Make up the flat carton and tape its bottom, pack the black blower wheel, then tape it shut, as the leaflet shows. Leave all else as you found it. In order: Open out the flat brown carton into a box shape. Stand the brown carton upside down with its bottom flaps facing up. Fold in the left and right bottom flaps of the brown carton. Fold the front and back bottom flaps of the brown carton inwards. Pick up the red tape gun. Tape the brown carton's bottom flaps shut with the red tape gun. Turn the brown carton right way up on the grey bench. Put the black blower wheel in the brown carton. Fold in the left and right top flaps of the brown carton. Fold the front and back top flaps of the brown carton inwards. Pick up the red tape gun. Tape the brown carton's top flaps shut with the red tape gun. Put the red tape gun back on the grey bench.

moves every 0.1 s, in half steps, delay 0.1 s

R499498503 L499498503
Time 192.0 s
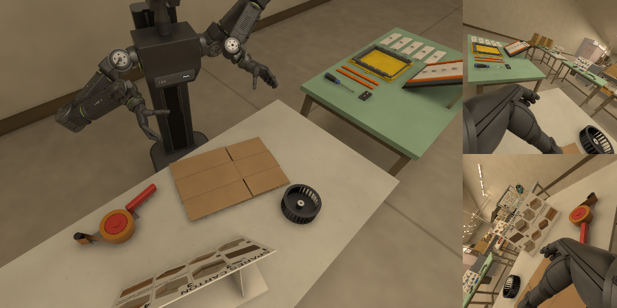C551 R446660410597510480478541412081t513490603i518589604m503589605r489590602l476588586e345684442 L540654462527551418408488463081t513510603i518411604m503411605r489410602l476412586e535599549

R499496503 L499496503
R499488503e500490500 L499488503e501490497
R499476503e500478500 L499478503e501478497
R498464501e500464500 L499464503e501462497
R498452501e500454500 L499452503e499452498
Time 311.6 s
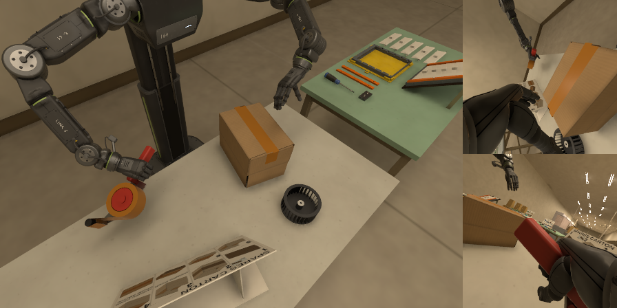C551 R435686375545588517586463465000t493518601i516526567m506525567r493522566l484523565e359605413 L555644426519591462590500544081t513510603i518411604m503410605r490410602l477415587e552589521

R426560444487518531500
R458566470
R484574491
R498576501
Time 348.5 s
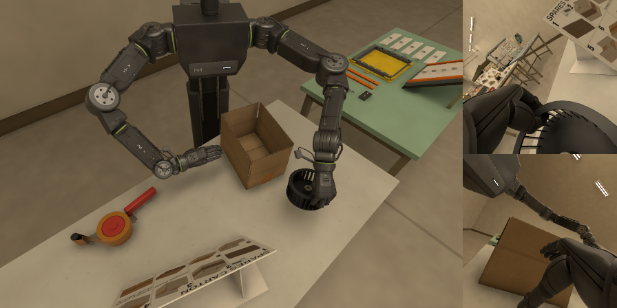C551 R486697408554566552574433508081t512489603i518589604m504590605r490590602l476587586e402635413 L573680349500600492500508600000t511464603i519460604m504458605r489461602l477460592e592623447

L498384501508500502500
L498384501509500499500e485448489
L499384503509500499500e482444488
L497388502509500499500t507485493i500510495
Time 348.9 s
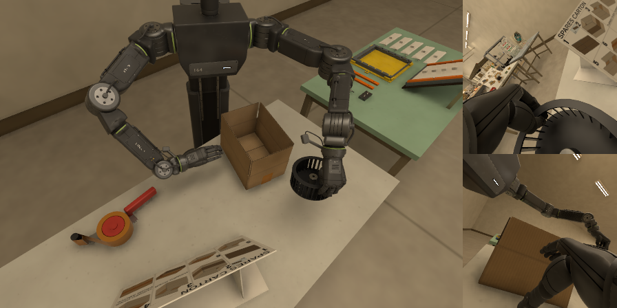C551 R486697408554566552574433508081t512489603i518589604m504590605r490590602l476587586e402635413 L573662349500600496500504600000t509463603i517458605m503458605r489462602l477460592e591616447

L497418502
L498452504
hold
hold
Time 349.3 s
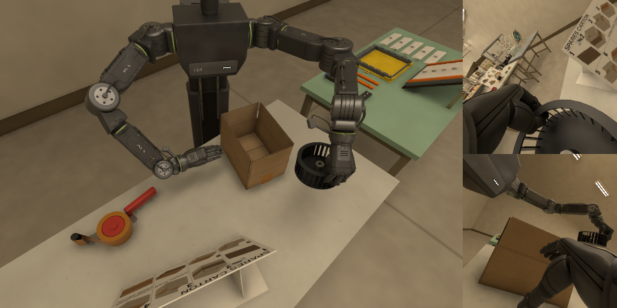C551 R485697408554566552574433508081t512489603i518589604m504590605r490590602l476587586e402635413 L573648349500600499500501600000t510464603i519460604m504458605r489462602l477460592e589609446

hold
hold
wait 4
Lt507484493m500506497
hold
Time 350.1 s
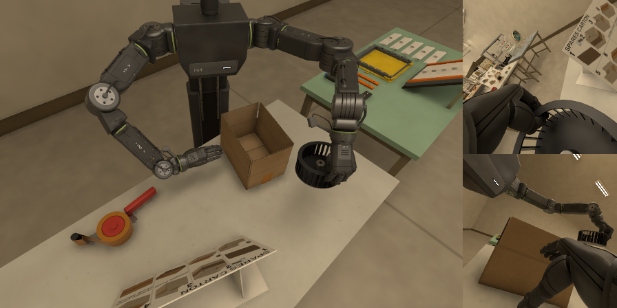C551 R486697408554566552574433508081t512489603i518589604m504590605r490590602l476587586e402635413 L573647349500600500500500600000t510464603i519460604m504458605r489462602l477460592e589609446

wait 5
Lm501507496r500499501
hold
hold
Lt508483492r501503499
hold
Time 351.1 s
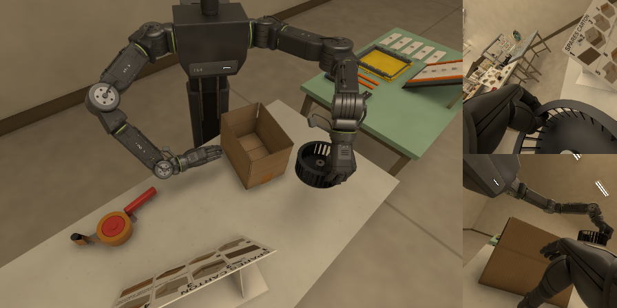C551 R486697408554566552574433508081t512489603i518589604m504590605r490590602l476587586e402635413 L573647349500600500500500600000t510464603i519460604m503458605r490461602l477460592e589609446

hold
hold
hold
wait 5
L473496528486480483500
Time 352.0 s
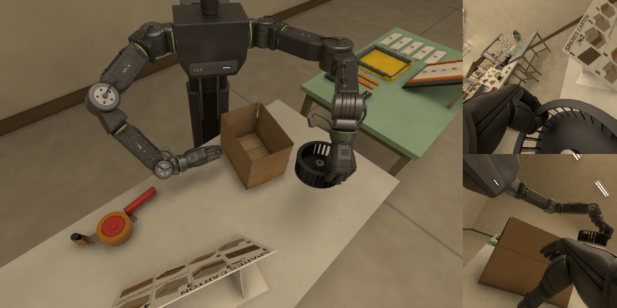C551 R486697408554566552574433508081t512489603i518589604m504590605r490590602l476587586e402635413 L573647349500600500500500600000t510464603i519460604m503458604r490463602l477460592e589609446

L445494557469462468500
L413484586452464462500
L397474604449482467500
L391466610459514482500
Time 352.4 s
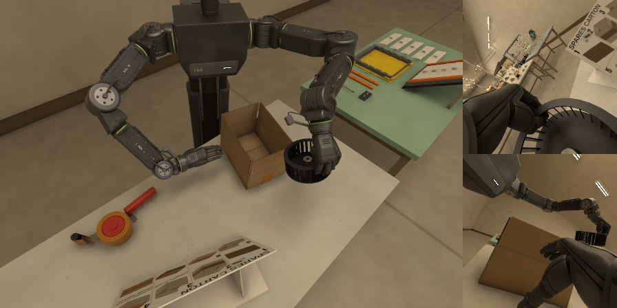C551 R486697408554566552574433508081t512489603i518589604m504590605r490590602l476587586e402635413 L565646356517597485485518597000t511464603i519460604m503458604r490463602l477460592e593605450

L394464611474542494500e536488553
L401464611492568506500
L406468615508582512500t508483492i498509495m501508495r499500500
L411476619522582519500
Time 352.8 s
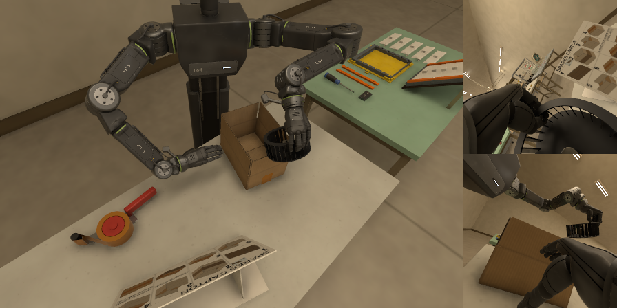C551 R485697408554566552574433508081t512489603i518589604m504590605r490590602l476587586e402635413 L548641373515593467507533594000t511464603i519460604m503458604r490463602l477460592e599604459

L417488620534570521500
L424512620545536520500r501501499e510486525
L433534618551498514500e493478497
L447552607551460504500e475470466
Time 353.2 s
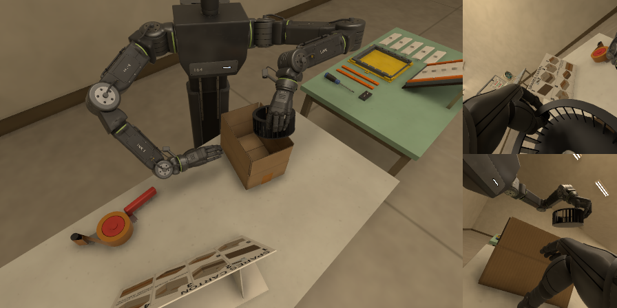C551 R486697408554566552574433508081t512489603i518589604m504590605r490590602l476587586e402635413 L535640392496598481535519592000t511465603i520463602m502459604r490463601l477460592e604603468

L462558589544436494500e458460446
L478544561532444490500r500499500e459462451
hold
hold
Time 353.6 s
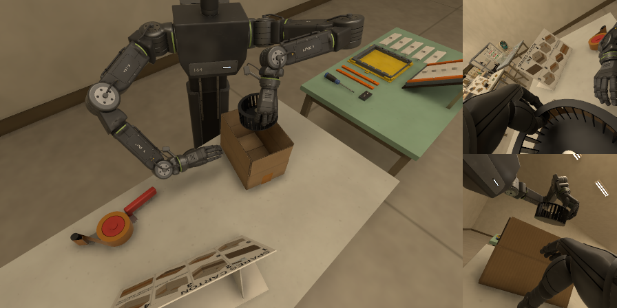C551 R485697408554566552574433508081t512489603i518589604m504590605r490590602l476587586e402635412 L529649406499600503508497600000t511465603i520463602m502459604r490463601l477460592e600598463

hold
Li496506497m502509494
hold
hold
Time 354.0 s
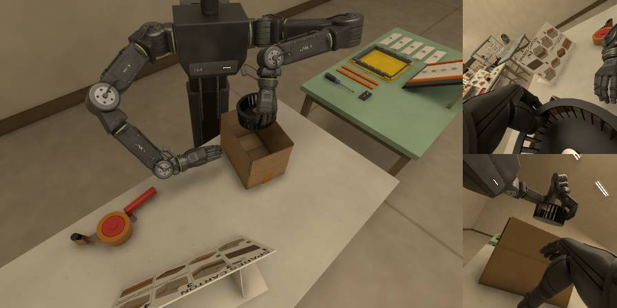C551 R486697408554566552574433508081t512489603i518589604m504590605r490590602l476587586e402635412 L529650407500600505505495600000t511464603i518459604m505459604r490462601l477460592e598596461

Li500508497m498502500
L498500501
hold
hold
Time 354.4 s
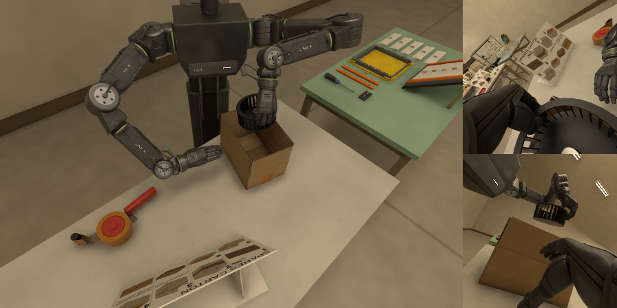C551 R485697408554566552574433508081t512489603i518589604m504590605r490590602l476587586e402635412 L529650407501600505505495600000t511464603i517457605m504459604r490462601l477460592e598596461

Lt507484493i500511495m500504498
hold
hold
hold
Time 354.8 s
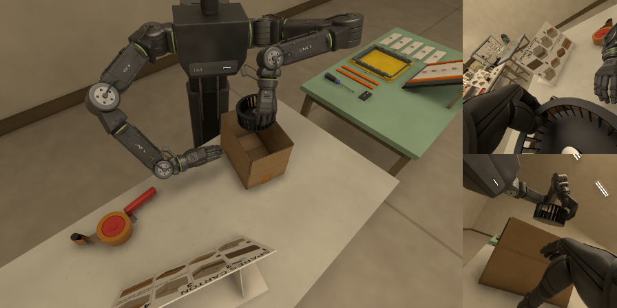C551 R485697408554566552574433508081t512489603i518589604m504590605r490590602l476587586e402635412 L529650407501600505505495600000t511464603i518458605m503459604r490462601l477460592e598596461

hold
hold
hold
Lt507484493m501505497
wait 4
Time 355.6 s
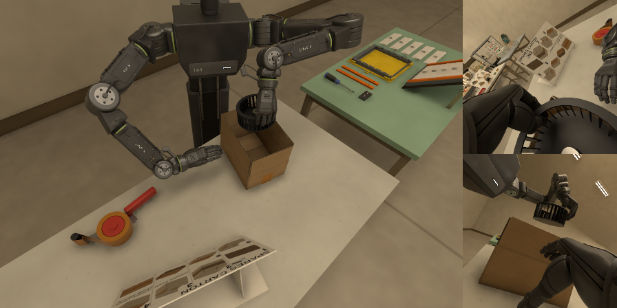C551 R485697408554566552574433508081t512489603i518589604m504590605r490590602l476587586e402635412 L529650407501600505505495600000t511464603i518458605m503459604r490462601l477460592e598596461

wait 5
L499526503
L499552503
L499576503
L499584503
L499586503t506485493e498540479
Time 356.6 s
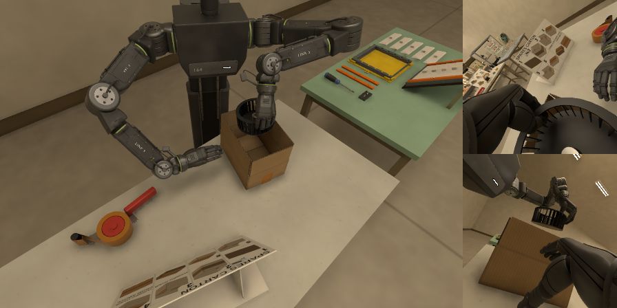C551 R485697408554566552574433508081t512489603i518589604m504590605r490590602l476587586e402635412 L529656407501600505505495600000t511464603i518458605m503459604r490462601l477460592e598599460

L501586504e496540481
L501586504e498542482
L501586504500498500500e498546482
L499586503e494548480
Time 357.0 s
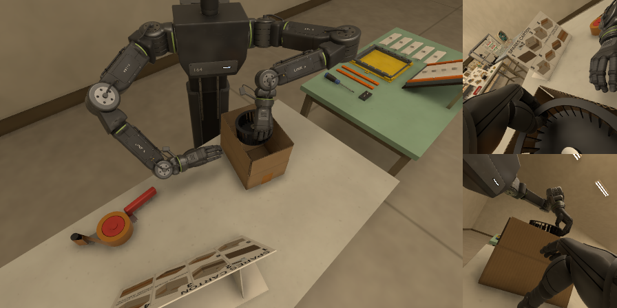C551 R485697408554566552574433508081t512489603i518589604m504590605r490590602l476587586e402635412 L529670407501600505505495600000t511464603i518458605m503459604r490462601l477460592e598606457

L499586503e492552481
L499586503e493548483
L499586503
L499584503
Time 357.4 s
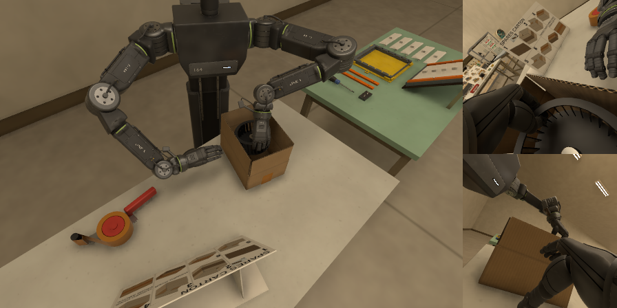C551 R485697408554566552574433508081t512489603i518589604m504590605r490590602l476587586e402635412 L529685407501600505504494600000t511464603i518458605m503459604r490462601l477460592e597614454

L499584503
L501578504
L501572504
L501558504e490534492
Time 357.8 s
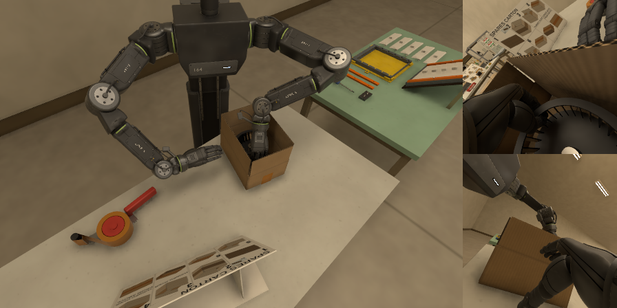C551 R485697408554566552574433508081t512489603i518589604m504590605r490590602l476587586e402635412 L529698407501600505504495600000t511464603i518458605m503459604r490462601l477460592e596623452

L499546503t505486494i499511495m501506497e490526492
L499538503e494520495
L499532503e494516495
L499522503i496509495m499506497r500503498
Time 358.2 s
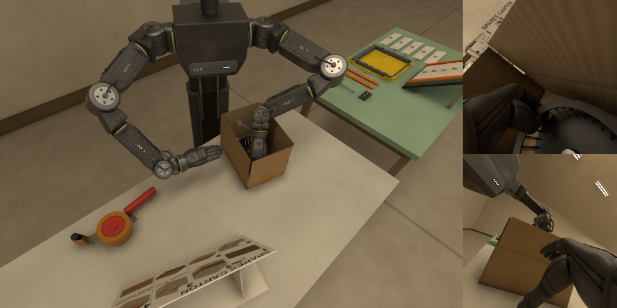C551 R485697408554566552574433508081t512489603i518589604m504590605r490590602l476587586e402635412 L529707407501600505504495600000t512464603i520461604m505458604r490461602l477460592e594628451

hold
hold
Lt505484493i497507496m500507496
hold
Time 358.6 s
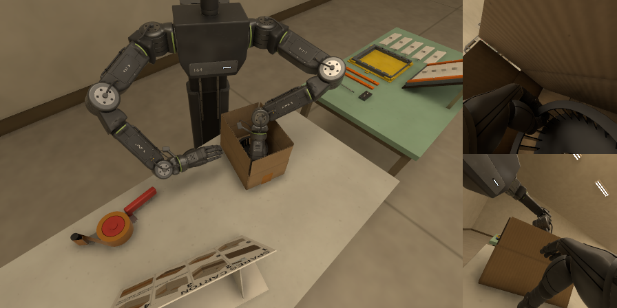C551 R485697408554566552574433508081t512489603i518589604m504590605r490590602l476587586e402635412 L529710407500600505504495600000t511464603i520462603m503459605r490462601l477460592e594629450

hold
L501500502t505486494i497505497r500501500
Lt502494498i499501499m501503499
Lt501500500i501500500m500499500r500499500
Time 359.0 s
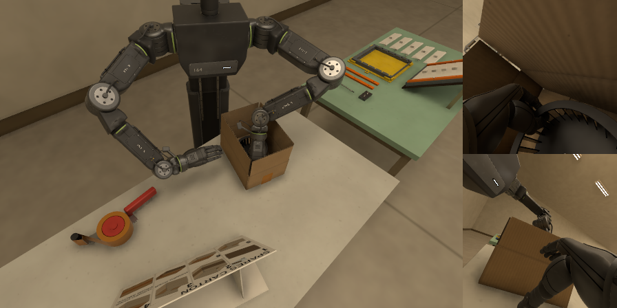C551 R485697408554566552574433508081t512489603i518589604m504590605r490590602l476587586e402635412 L529710407500600505504495600000t510465603i519463603m502459604r490463600l477460592e594629450

L498498501t501501500i502501499r500498500l500499500
Lt500502500i501500500m500498500r500497500l500497500
Lt500502500i501498500m500498500r500496500
Lt500505500i502493501m499493500r500493501l500494500
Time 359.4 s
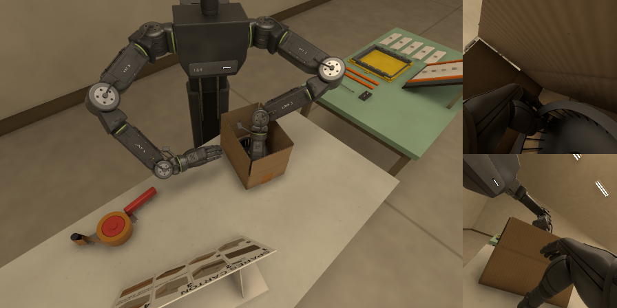C551 R485697408554566552574433508081t512489603i518589604m504590605r490590602l476587586e402635412 L529710407500600505504495600000t511467603i520462603m502457605r490462600l477459592e593629450

Lt501513500i501484501m500488500r499483502l500484500
Lt501521500i499476501m501485499r499481501l500480500
Lt502528500i498475501m501482501r499479501l500481500
Lt502525499i498484501m502486501r500488500
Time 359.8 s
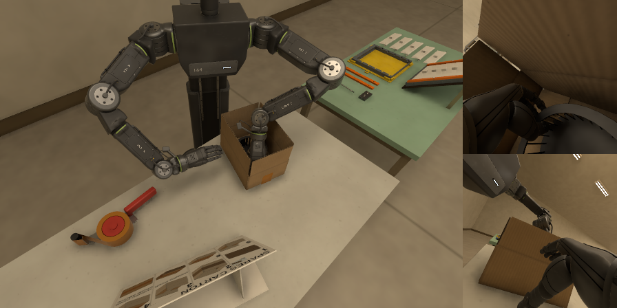C551 R485697408554566552574433508081t512489603i518589604m504590605r490590602l476587586e402635412 L529710407500600505504495600019t512478604i521447604m502446605r489447602l476445592e593629450

Lt500507500i498493501r501491500l500491499
Lt499495501
hold
L501498502
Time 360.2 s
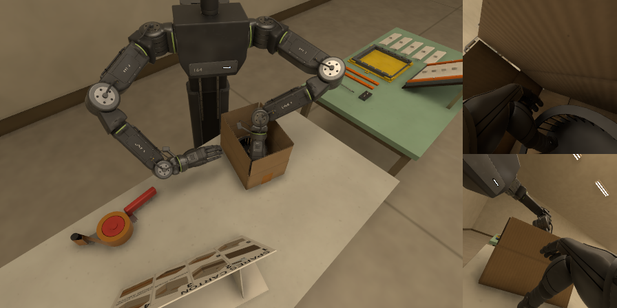C551 R485697408554566552574433508081t512489603i518589604m504590605r490590602l476587586e402635413 L529710407501600505504495600051t513495604i518432605m503432606r490433602l476431592e593629450

L501488502t500497500
L499476503
L499458503
L499444503
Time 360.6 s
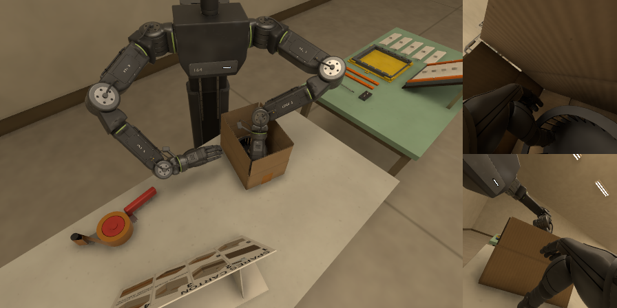C551 R485697408554566552574433508081t512489603i518589604m504590605r490590602l476587586e402635413 L529709407501600505504495600045t512490605i518432605m503432606r490432602l476430591e594629450

L501450502
L499468503
hold
hold
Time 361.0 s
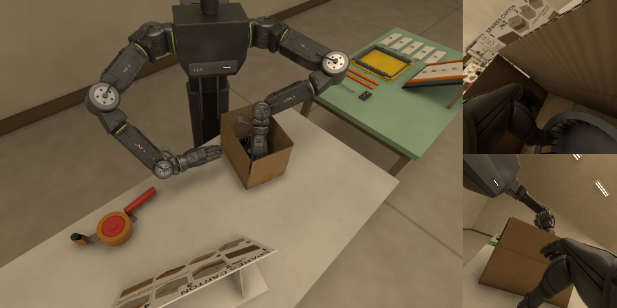C551 R485697408554566552574433508081t512489603i518589604m504590605r490590602l476587586e402635413 L529701407500600505504495600045t512489605i518432605m503432606r490432602l476430591e595625451

hold
hold
L499460503e504472502
Re503500498 L499422503e508448509
L501388502e513430515
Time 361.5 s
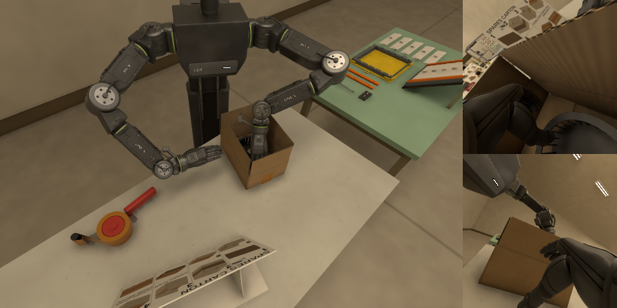C551 R485697408554566552574433508081t512489603i518589604m504590605r490590602l476587586e402635412 L529700407501600505504495600045t512489605i518432605m503432606r490432602l476430591e595624451

L499378503e514430520
L499374503e513426523
L499374503e509428523
L499374503e504428524
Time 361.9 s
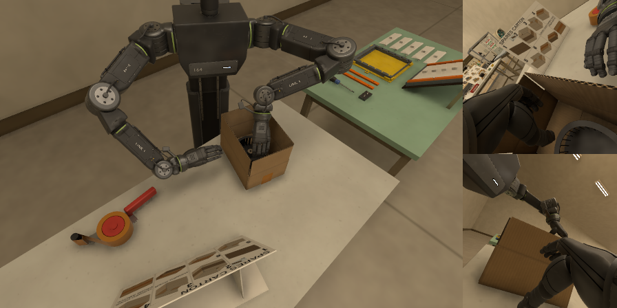C551 R485697408554566552574433508081t512489603i518589604m504590605r490590602l476587586e402635412 L529682407500600505504495600045t512489605i518432605m503432606r490432602l476430591e597613454

L499380503e501436523
L499412503e500454517
hold
hold
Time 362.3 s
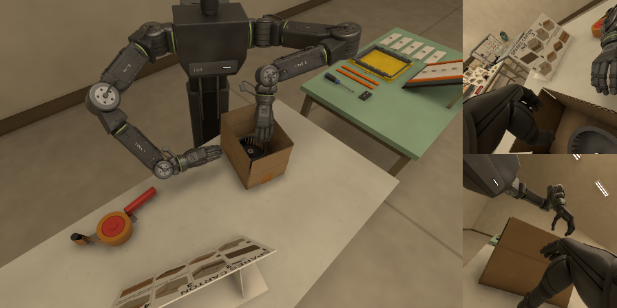C551 R485697408554566552574433508081t512489603i518589604m504590605r490590602l476587586e402635412 L529663407501600505504495600045t512489605i518432605m503432606r490432602l476430591e598602458

hold
hold
hold
hold
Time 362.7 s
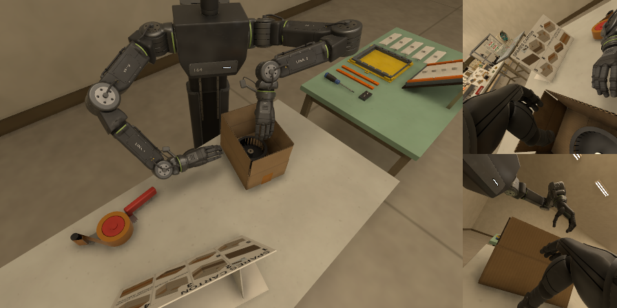C551 R485697408554566552574433508081t512489603i518589604m504590605r490590602l476587586e402634412 L529661407501600505504495600045t512489605i518432605m503432606r490432602l476430591e598601459

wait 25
R495478465512528504500t500505501i500497501m500499500r500499500l500499501
R491454431526556509500t500509501i500491501m500495500r500495500l500496502
R493434408534580518500t500509501
R496424406537588526500t500506500i500494500m500495500r499495500
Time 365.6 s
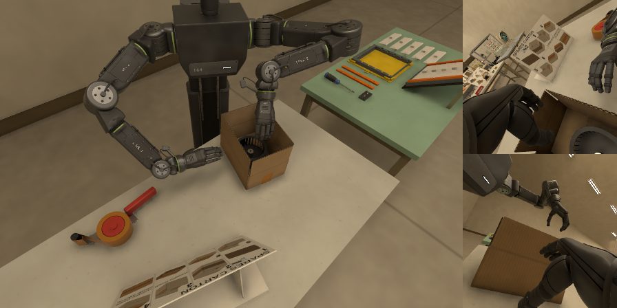C551 R485695404558565549576435496081t513494604i518585605m504588605r490588602l476585587e399633413 L529661407500600505504494600045t512489605i518432605m503432606r490432602l476430591e598601459

R502420414533588533500t500506500i500495500m500495500r499495500
R506418421530588540500t500506500i500494500m500495500r500495500 L499498503
R513414426524588546500t500506500i500494500m500495500r500495500l500503498
R512412429519588550500t500506500i500495500m500495500r500495500
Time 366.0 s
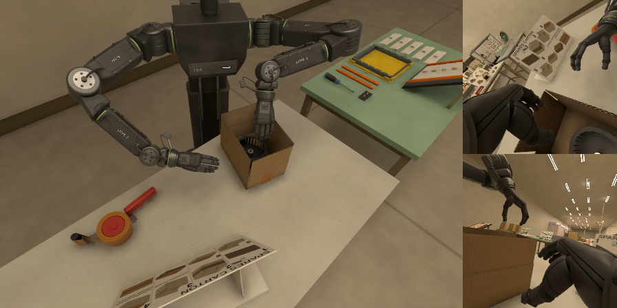C551 R486683389567568531572452449064t513502604i518577605m504582605r489581602l476583588e388624419 L529661407501600505504495600045t512489605i518432605m503432606r490432602l476430591e598601459

R510410430516588552500t500506500i500494500m500495500r500495500
R508408429514588553500t500505500i500494500m500495500r500495500
R505404422512588553500t500505500i500495500m500495500r500495500l500501500
R501400417509588552500t500504500i500495500m500495500r500495500
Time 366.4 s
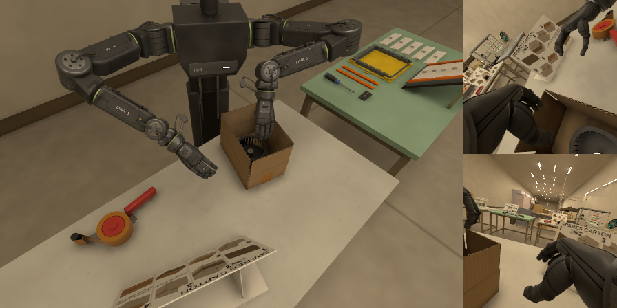C551 R487670376555583509548477416051t513509604i518569605m504576605r489575602l476586586e388612419 L529661407501600505504494600045t512489605i518432605m503432606r490432602l476430591e598601459

R495398407507586549500t500504500i500495500m500495500r500495500l500502499
R487398403506582544500t500503500i500495500m500495500r500495500
R479400398506576537500t500503500i500495500m500495500r500495500
R474406402504568531500t500503500i500495500m500495500r500495500e604436485
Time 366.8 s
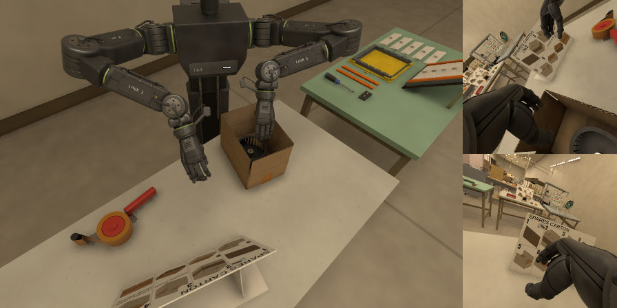C551 R486655360532595493509490401041t513513604i518563605m504570605r489569602l476587586e401597414 L529661407501600505504494600045t512489605i518432605m503432606r490432602l476430591e598601459

R480430429502548521500t500503500i500495500m500495500r500495500
R487460460t500503500i500495500m500495500r500495500
Rt500503500i500495500m500495500r500495500
Rt500503500i500495500m499495500r500495500
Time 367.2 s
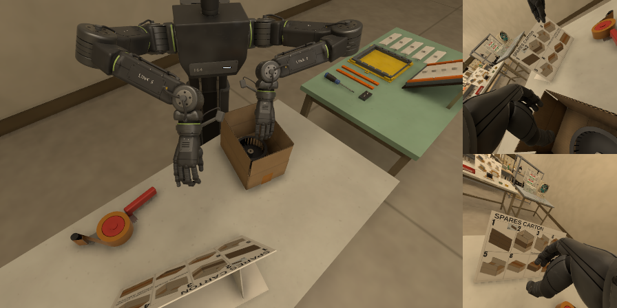C551 R482643347516598489480492402031t513516604i518557605m504564605r489563602l476588585e414589413 L529661407501600505504495600045t512489605i518432605m503432606r490432602l476430591e598601459

R498496501t500503500i500495500m499495500r500495500
Rt500503500i500495500m500495500r500495500
Rt500503500i500495500m500495500r500495500
Rt500503500m500495500r500495500 B498498504
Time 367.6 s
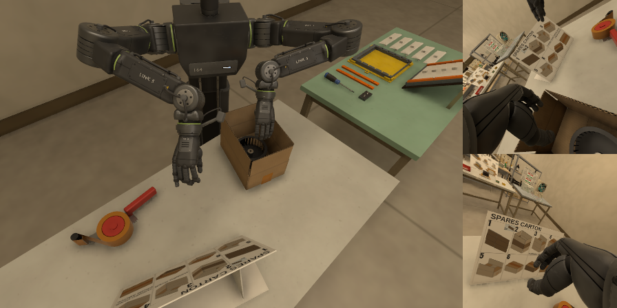C551 R482643346515598488479491403023t513519604i518552605m503558605r489558602l476588585e415589413 L529661407501600505504495600045t512489605i518432605m503432606r490432602l476430591e598601459

Rt500503500m500495500r500495500 B493495514
Rt500503500m500495500r500495500 B487490528
Rt500504500m500495500r500495500 B481485542
Rr500497500 B475480553
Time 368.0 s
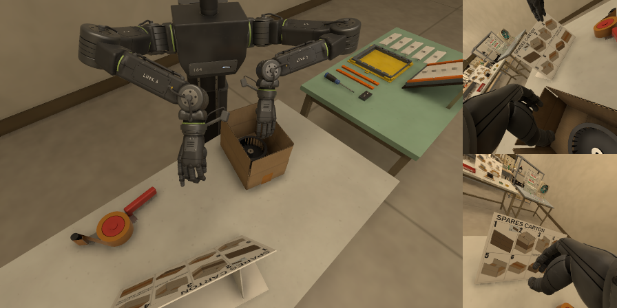C551 R485643347515598489481492402015t513523604i518548605m503552605r489552602l476588585e416589412 L530661409500600506501494600045t512489605i518432605m503432606r490432602l476430591e598601466

Rt500503500 B470476563
Rt500504500 B467473570
B466470576
Rt500504500 B465469579
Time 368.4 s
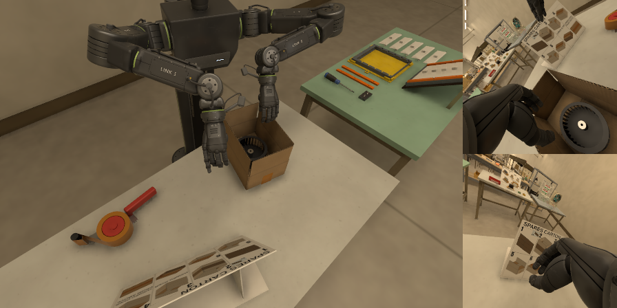C551 R502643361517598491500491400009t513527604i518548605m503548605r489548602l476588585e422589412 L535661431499600505483495598045t512489605i518432605m503432606r490432602l476430591e592601496

Rt500502499i500498499m500499499 B465469579
Rt500499500i500499500m500499500 B465471576
Rt500501500m500499500l500496503 B467473571
Rt500506498i500497499m500498499l500491505 B471476563
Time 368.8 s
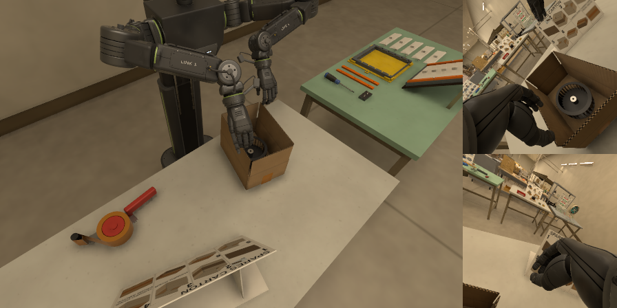C551 R519643381519598496522491403005t513530604i518547605m503547605r489548602l476588585e430589412 L535661456498600505461495592045t512489605i518432605m503432606r490432602l476430591e576601532

Rt501513495i499494497m500497498l501487506 B476480553
Rt501513495i499493497l501484504 B481484542
Rl501483502 B486489530
Rt501508497m500499500l500483500 B492494516
